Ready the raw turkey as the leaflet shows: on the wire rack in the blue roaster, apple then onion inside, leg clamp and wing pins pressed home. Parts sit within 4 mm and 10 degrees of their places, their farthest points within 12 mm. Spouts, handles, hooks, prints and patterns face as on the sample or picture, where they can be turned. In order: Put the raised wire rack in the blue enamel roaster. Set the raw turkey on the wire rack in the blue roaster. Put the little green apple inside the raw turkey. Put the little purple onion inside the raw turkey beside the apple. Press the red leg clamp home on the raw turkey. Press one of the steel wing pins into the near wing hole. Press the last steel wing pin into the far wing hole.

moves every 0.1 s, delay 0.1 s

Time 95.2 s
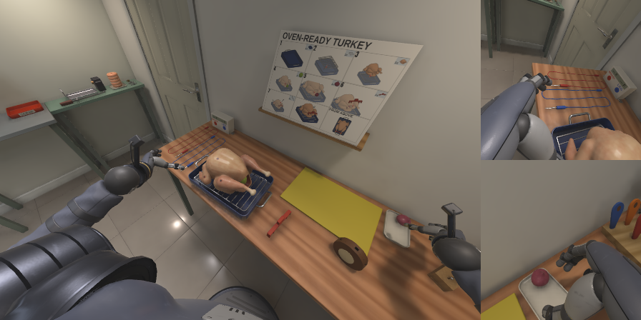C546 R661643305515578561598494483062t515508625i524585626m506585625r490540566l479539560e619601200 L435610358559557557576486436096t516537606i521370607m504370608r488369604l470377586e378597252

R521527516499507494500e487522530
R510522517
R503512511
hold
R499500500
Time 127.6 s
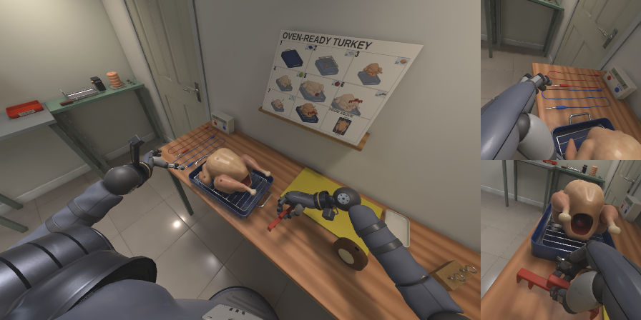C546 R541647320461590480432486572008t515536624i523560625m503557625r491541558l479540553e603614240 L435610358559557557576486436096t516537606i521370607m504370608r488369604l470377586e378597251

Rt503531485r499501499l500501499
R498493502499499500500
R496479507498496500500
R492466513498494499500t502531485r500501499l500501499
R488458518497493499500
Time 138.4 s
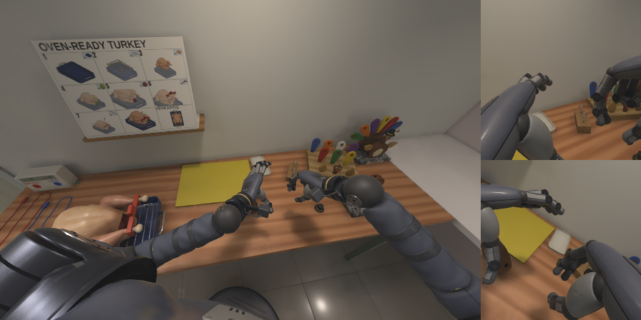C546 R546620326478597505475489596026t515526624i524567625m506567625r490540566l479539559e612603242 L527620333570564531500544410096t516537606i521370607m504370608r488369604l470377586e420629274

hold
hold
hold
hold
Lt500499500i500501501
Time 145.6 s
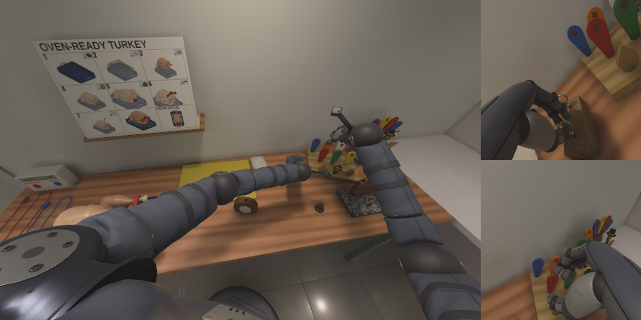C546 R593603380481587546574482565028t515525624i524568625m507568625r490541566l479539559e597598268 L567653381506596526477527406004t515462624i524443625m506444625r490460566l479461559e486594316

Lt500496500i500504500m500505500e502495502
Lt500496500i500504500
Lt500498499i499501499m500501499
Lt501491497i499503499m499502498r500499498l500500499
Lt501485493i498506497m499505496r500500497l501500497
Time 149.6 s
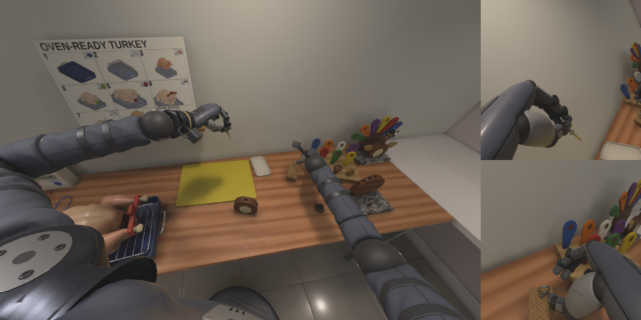C546 R576644390481587546574482565028t515525624i524568625m507568625r490541566l479539559e579607272 L486579365545581537453557433000t515457624i524447625m507447625r490457556l478458550e379559300

hold
R499503502t500503500i500496500m500495500
R497511507
R496516510i500496500 Lt503486495m498509496
R496514509t500503500i500497500m500497500
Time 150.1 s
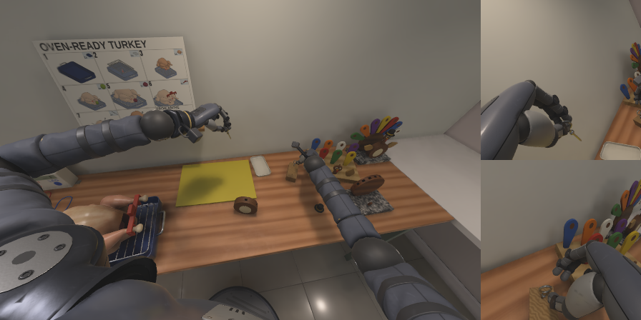C546 R575647393481587546574482565022t515528624i524565625m507564625r490541566l479539559e575605275 L486579366545581537453557433000t515457624i524447625m507447625r490457556l478458550e379559300

R497511507
R498511505
R498508504t500502500i499499500m500498500
Rt501511497i499494498m499494497r500500498l500500498
Rt500501500i500499500m500499500r499500500l501500500
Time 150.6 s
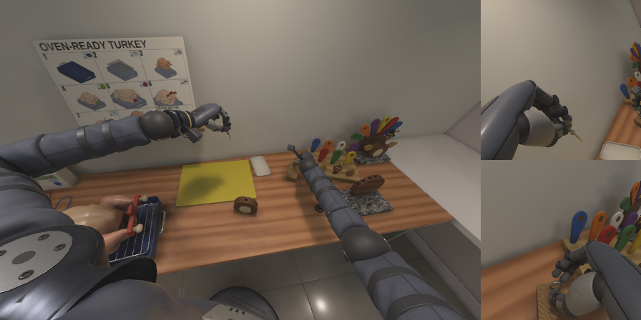C546 R573653396481587546574482565016t515531624i524562625m507561625r490541566l479539559e571603278 L486579365545581537453557433000t515457624i524447625m505448625r490457556l478458550e379559300

Rt501508498i500496499m500497499r500500498l500500499
Rt499495502i500503501m500504502r500500501l500500501
Rt500500501i500501500m499500500
Rt499499502i500498501m500497501
Rt500503501i500497501
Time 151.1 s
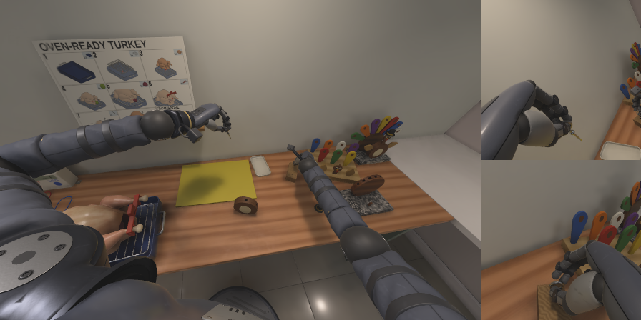C546 R573653396481587546574482565011t515534624i523561625m506560625r490540566l478539559e571603278 L486579365545581537453557433000t515457624i524447625m505448625r490457556l478458550e379559300

R500500499t500504500
Rt500505500i500495500m500495500
Rt500505500i500494500m500495500
Rt500504500i500494500m500495500 Lt501486494m500507496
Rt500502499i500498499m500499499
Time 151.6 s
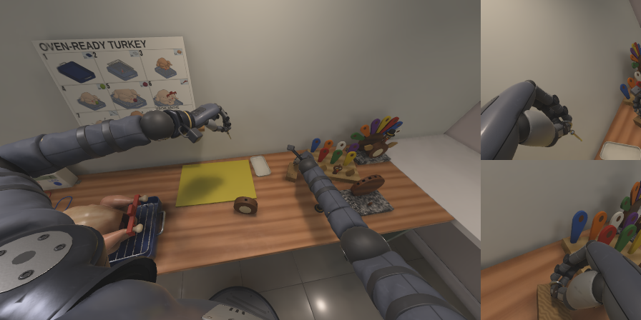C546 R573653396481587546574482565000t515540625i524554626m506553626r490540566l478539559e571603278 L486579365545581537453557433000t515457624i524447625m505448625r490457556l478458550e379559300

Rt501508497i499496498m499496498r500500499l501500499
Rt501514494i498494497m499494496r500500497l501500497
Rt502517494i498493497m499492496
R500496500t501512496m500493497r500500497
R500488499t501508497i499495498m500494497r500500497l500500498
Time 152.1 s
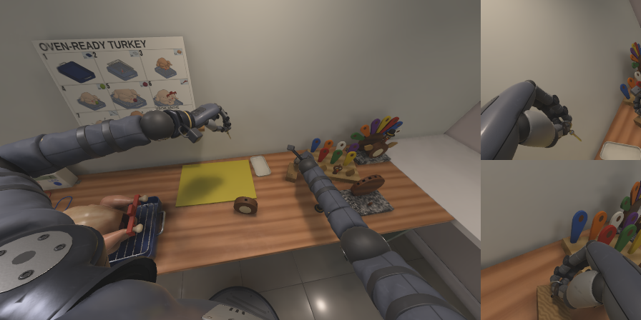C546 R573653396481587546574482565000t515543623i523552625m506552625r490540563l479539557e571603277 L486579365545581537453557433000t515457624i524447625m505448625r490457556l478458550e379559300

R500482499t501508497l500500498
R500480500r500500497l501501498
R500480500r500500497l501501498
R500480500
R500485500r500501497l500500498
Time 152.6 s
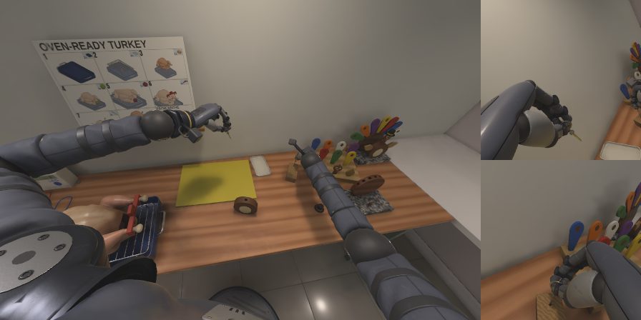C546 R573643395481587546574481565000t515542624i523552625m507552625r490540559l479540554e574603276 L486579365545581537453557433000t515457624i524447625m505448625r490457556l478458550e379559300

R500492500
hold
Ri500496499r499501499l500501499
hold
R504498493500499501500e511504493
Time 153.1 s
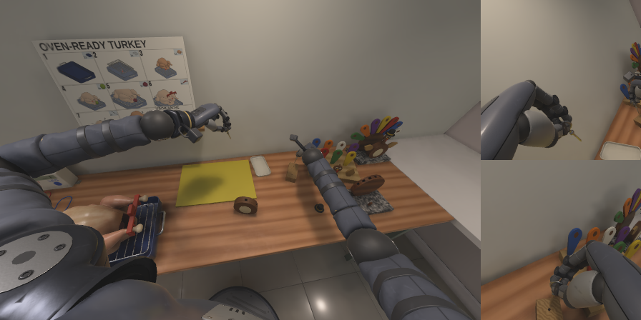C546 R573640395481587546574482565000t515542624i523553625m507552625r490541557l479541552e575603277 L486579365545581537453557433000t515457624i524447625m505448625r490457556l478458550e379559300

R511494481501499503500r500501499l500501499e523512480
R518491468503498504500t501510497
R523488458503497505500t501510496i498495497m499493496r500501499
R524486453502497506500t501512495i498494497m499492496
R522485452502497506500t501514494i498493497
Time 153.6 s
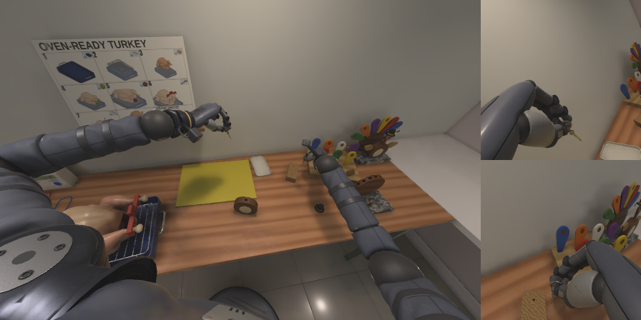C546 R581635380474583549573484567000t515543624i523552625m506552625r490543556l478542551e591612258 L486579365545581537453557433000t515457624i524447625m505448625r490457556l478458550e379559300

R520486452500498506500i499494498e535504456
R518485452498498507500
R515484451496498507500m499491495
R513484450495499506500
R511482450493501506500
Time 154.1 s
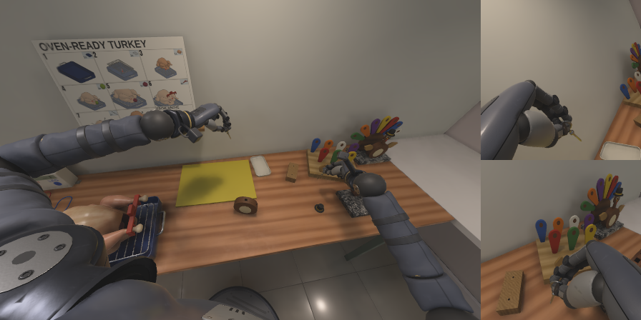C546 R591627353463581546572494569000t515543623i524552625m507552625r490543556l478542551e608612235 L486579365545581537453557433000t515457624i524447625m505448625r490457556l478458550e379559300

R508481451492503506500
R505479452491505505500e520485473
R503477452490507503500
R502475453490509502500
R500474454490512501500
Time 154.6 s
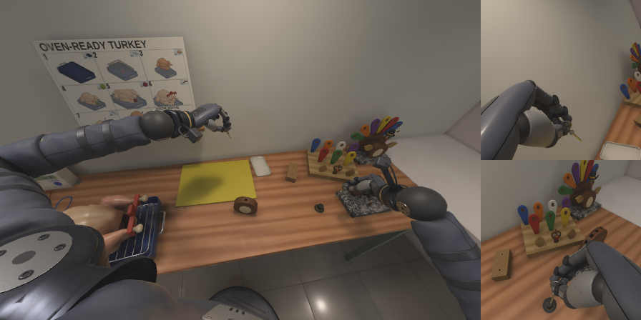C546 R594616325460584537578510562000t515543623i524552625m507552625r490543556l478542551e617605220 L486579366545581537453557433000t515457624i524447625m505448625r490457556l478458550e379559300

R499476460491512501500 Lt501487495i498507497m500508496
R499480469493510500500
R500487481495507500500
R500494493
R500498500499501500500
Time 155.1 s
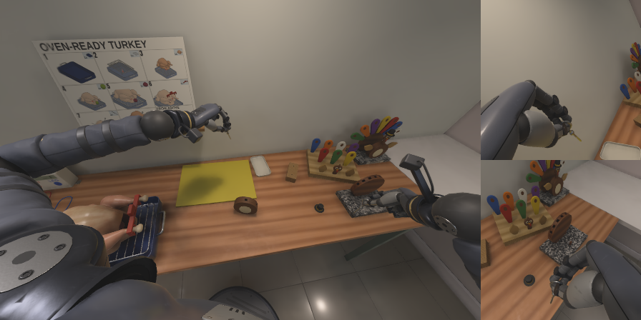C546 R593606308466588533587517545000t515543623i524552625m507552625r490543556l478542551e621601220 L486579366545581537453557433000t514457624i523448625m506448625r490457556l478458550e379559300

hold
hold
R500500500 B500500501
Rt502513495 B500500506
B501500514
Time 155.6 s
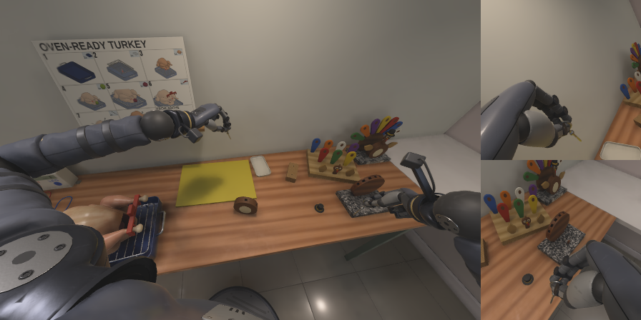C546 R593605308466588532588517545000t515543623i524552625m507552625r490543556l478542551e620601221 L486579365545581537453557433000t514457624i523448625m506448625r490457556l478458550e379559299

B501500523
L498500501 B501500530
B501500536
B502500542
R499500500 L499500499 B502500548
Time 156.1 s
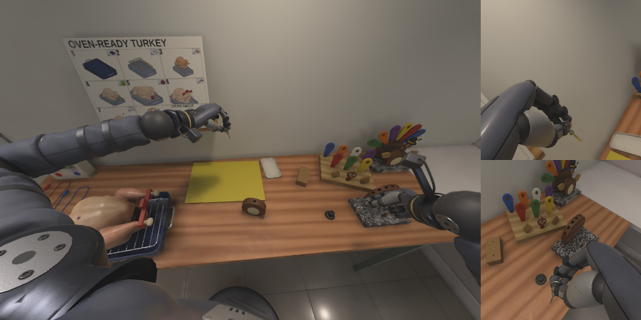C546 R593605308466588532588517545000t515543623i524552625m507552625r490543556l478542551e620601222 L486579366545581537453557433000t514457624i523448625m506448625r490457556l478458550e378559297

B502500554
B502500559
R499499500 B502500564
B503500568
L499500500500499500500 B503500572
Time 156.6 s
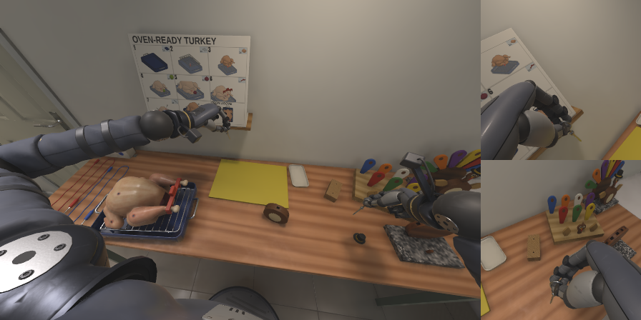C546 R593605308466588532588517545000t515543623i524552625m507552625r490543556l478542551e620601224 L486579365545581537453557433000t514457624i523448625m506448625r490457556l478458550e377559296

R500500501 B503500576
B503500578
L499499499 B503500580
B503500581
Rt502513495m498490494 B503500583
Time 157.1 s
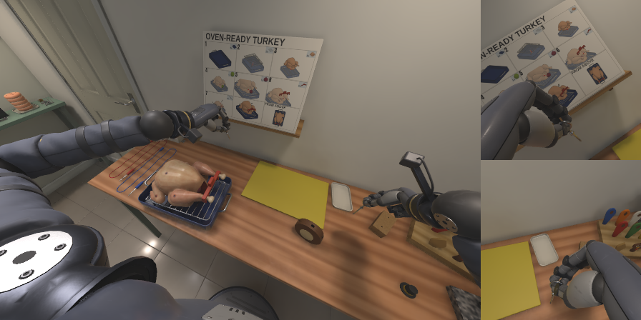C546 R593606309466588532588517545000t515543623i524552625m507552625r490543556l478542551e620601225 L486579365544581537453557432000t514457624i523448625m506448625r490457556l478458550e376559295

B503500582
B503500582
Rt502510496i499495498m500492496 B503500580
Rt502508497i499496498m501494496 B503500578
B503500575
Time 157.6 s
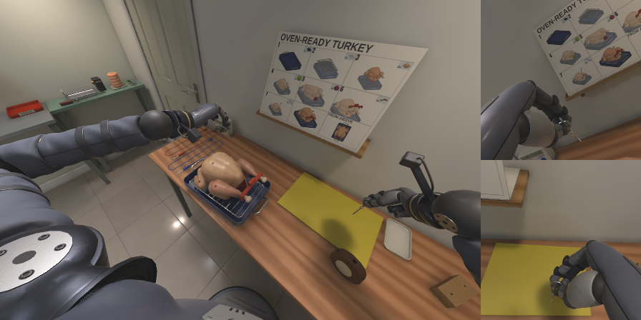C546 R593605309466588532588517545000t515542624i524552625m505551625r490543556l478542551e620601224 L486579365544581537453557432000t514457624i523448625m506448625r490457556l478458550e376559296

Rt501508497i499497499 B503500573
Rm499493497 B503500569
B503500564
R500500499 L501500500 B503500559
B502500553
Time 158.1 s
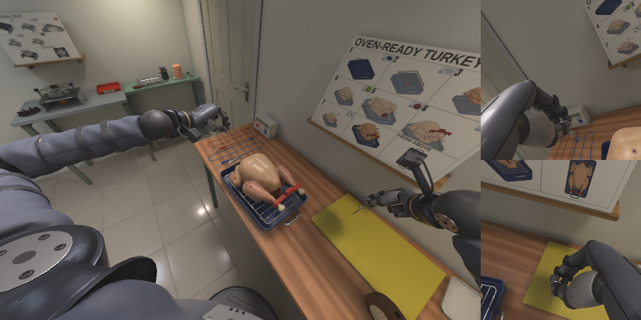C546 R593605309466588532588517545000t516542623i524553625m506551625r490543556l478542551e620601223 L486579365544581538453557432000t514457624i523448625m506448625r490457556l478458550e377559297

B502500547
B502500541
B501500535
R501500499 L501500500 B501500528
B501500521
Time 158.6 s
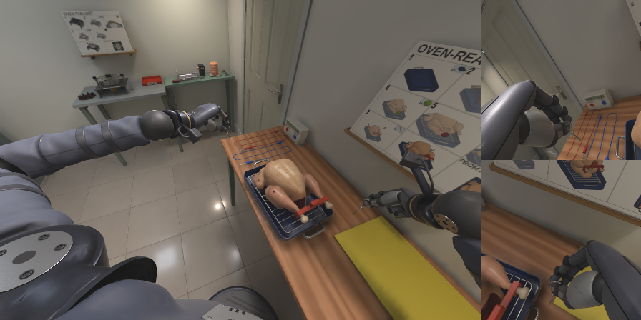C546 R593605308466588532588517545000t516542624i524553625m506551625r490543556l478542551e620601221 L486579366544581537453557432000t514457624i523448625m506448625r490457556l478458550e378559298

B501500514
R501500499 L502500500500501500500 B500500507
hold
hold
L500499499
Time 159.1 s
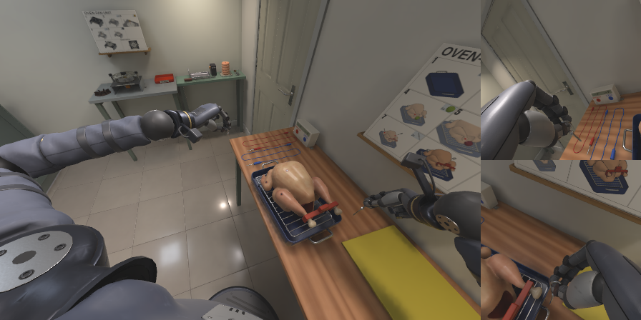C546 R593605308466588532588517545000t516542624i524553625m506551625r490543556l478542551e621601220 L486579366545581537453557433000t514457624i523448625m506448625r490457556l478458550e379559300

hold
hold
R502501515499500501500 L507502504498505501500
R504502531499499502500 L515504508496510502500
R504502545499499502500 L522508509495514502500
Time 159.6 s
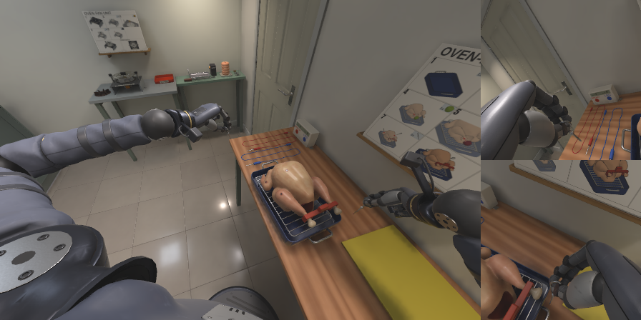C545 R594606313465588532587518545000t516542624i524553625m506551625r490543556l478542551e619602227 L489580367546582533449555434000t514457624i523448625m506448625r490457556l478458550e382560304

R503502553498500502500t500509497i499495498 L524514507494516501500
R501499555498501502500 L522522498495517498500
R499496553499502501500t500511496m500493496 L519528489497516495500
R496495546499502500500t501513495i499494497m500492495 L514532483499513492500
R495495541499502500500 L510533480501510491500
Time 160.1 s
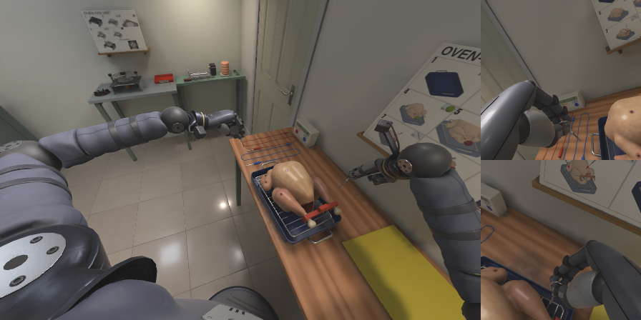C546 R595605340462588529587523544000t515542624i524552625m506551625r490543556l478542551e611599251 L501591364555583511433552448000t514457624i523448625m506448625r490457556l478458550e387564309

R496496538499502500500 L508532481502507491500
R496498534499503501500t501513495i498495498 L508529484503505492500
R496500530499503501500 L508527487504504492500
R495501529499502501500 L507526487505503492500
R495504532498503502500e484485525 L508529487507502492500
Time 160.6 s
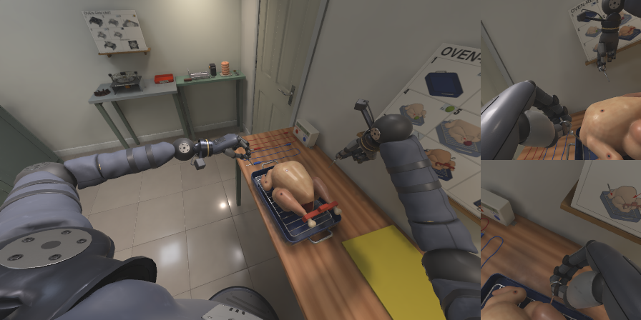C546 R592605360462588527588526539000t515542623i523552624m507551624r490543556l478542551e602593267 L506607355569572508437565458000t514457624i523448625m506448625r490457556l478458550e389585302

R494510537496505503500e479481529 L510533488510501491500
R495517538495505504500 L511535491511501491500
R497528533494505506500 L511532495509500493500
R499536526492506507500 L512526498508499496500
R499537515493505507500 L512519500505500498500
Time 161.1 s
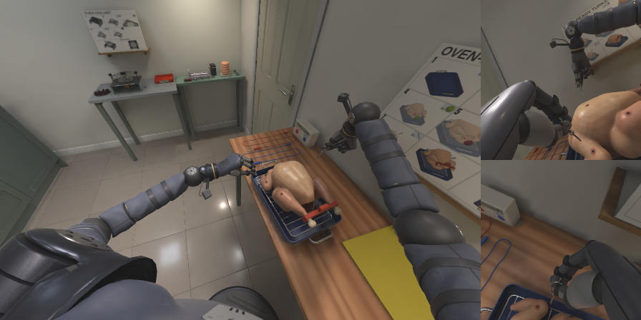C546 R590614379456587522588537529000t515542623i523552624m507551624r490543556l478542551e588582283 L512623351579558518448580471000t514457624i523448625m506448625r490457556l478458550e404617283

R498534506495503506500 L510513502t500487495m500509495
R496526500 L506507502
R493516497499501501500 L503503500
R494509497500501500500 L502501500
R497503498 L501501500
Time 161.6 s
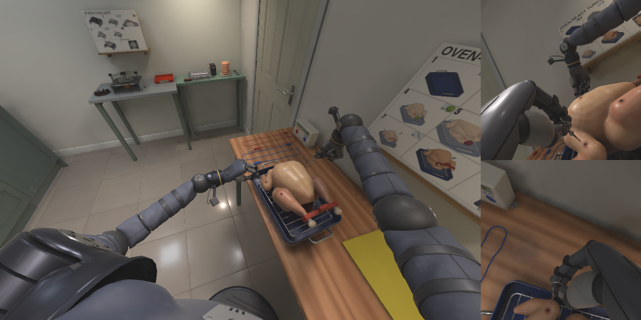C546 R587628381451585517586545522000t515542623i523552624m507551624r490543556l478542551e583582285 L516629352580557519448581473000t514457624i523448625m507448625r490457556l478458550e409621283

R499502499
R499502499
Rm498491495
L500500500
hold
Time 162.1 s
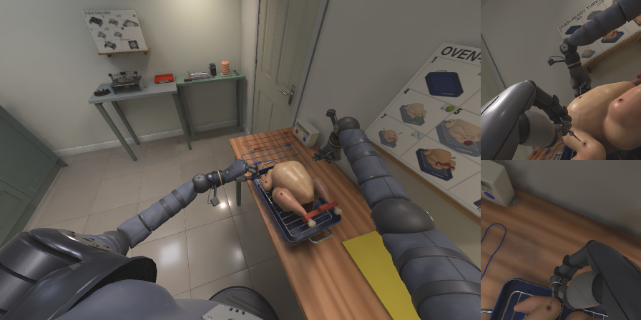C546 R586630380451585518587545522000t515542623i523552624m507551624r490543556l478542551e583583285 L516629352580557519448581473000t514457624i523448625m507448625r490457556l478458550e409621283

hold
R497501499 L501503499501501499500
R495502498 L502506498501503499500
R496504498500501501500 L503505500t502487495
R498505498 L504502502
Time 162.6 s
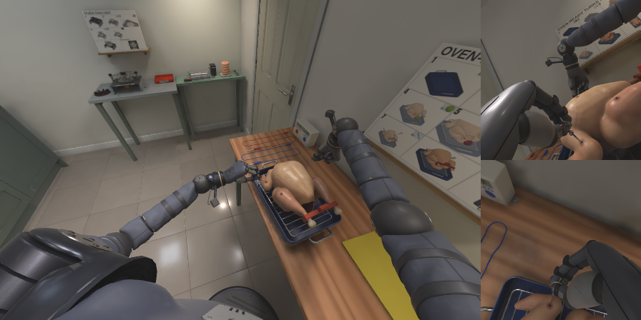C546 R585630380451585518587545522000t515542623i523552625m507551624r490543556l478542551e583585284 L517631352581556518448582475000t514457624i523448625m507448625r490457556l478458550e412622282

R499505499 L504502502
R499504499 L504502503
R497504498 L504504502
R496504498 L503505500
R498503499
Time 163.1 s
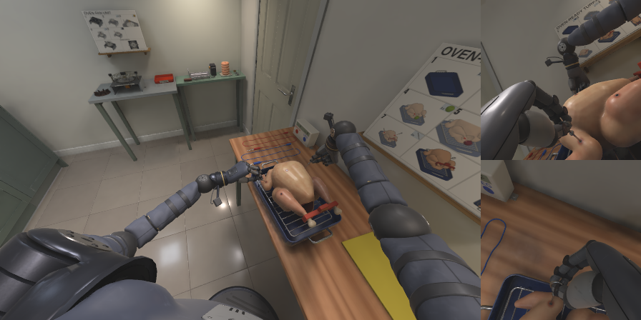C546 R584633379451585518586546521000t515542623i523552625m507551624r490543556l478542551e583587284 L519633353581556518448582475000t514457624i523448625m507448625r490457556l478458550e414623283

L501501500
hold
hold
R497504498 L503504501
R494508497 L506508502
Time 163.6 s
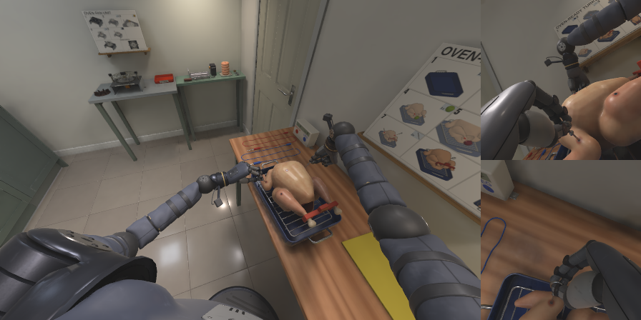C546 R583634379451585518586546521000t515542623i523552625m507551624r490543556l478542551e583588283 L520634353581556518448582475000t514457624i523448625m507448625r490457556l478458550e415624283

R494510496 L507508502
R493510496 L507509502e508502502
R493510497 L507509502e508502502
R492512497 L508510502e510503501
R491515497 L509511503e511504501
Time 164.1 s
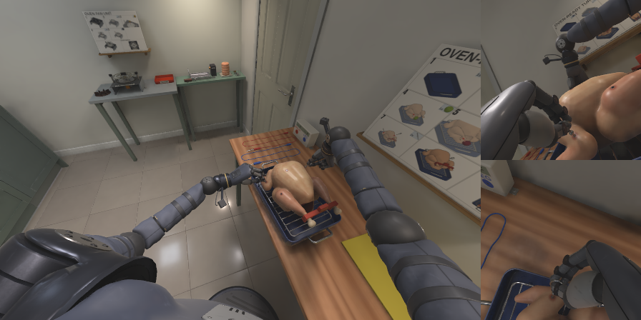C545 R581637378451585519587545521000t516543623i523553625m507551625r490543556l478542551e582591282 L523638355581556518449582476000t514457624i523448625m507448625r490457556l478458550e420625284

R491514497 L509511503e510504501
Le507503501
R496508499 L505506501t502485494m499507496
Rt499510496m498489493
hold
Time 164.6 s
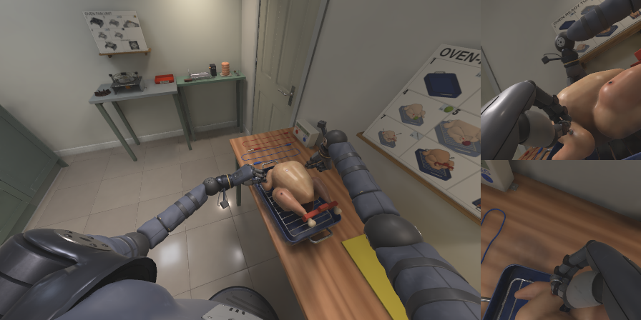C545 R579639377451585519587545521000t517544623i523553625m506552625r490543556l478542551e582593282 L524639355581556518449582476000t514456623i523447625m507447625r490457556l478458550e421626284

R496508499t499513495i498492497m499488493 Lt503483493i498509496m499509495
R495509499499499500500t499515494i498490497 L507507502t503482492i498510496m499511495
R494511499i498490496 L508508502t503481492
Rt497514494m499486492 L508508502500501500500t503481491
Rt495513494i498489495
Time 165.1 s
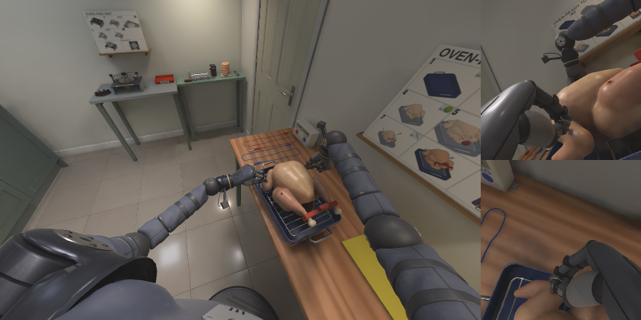C545 R579639377451585520587544522000t519545623i524554625m507553625r490543556l478542551e583593282 L524640355581556518449582476000t514455623i524446625m508447625r490457556l478458550e422626285

Rt498517492m499489494
L508507503
hold
R498507503 L505504502
R501504504 L503500501
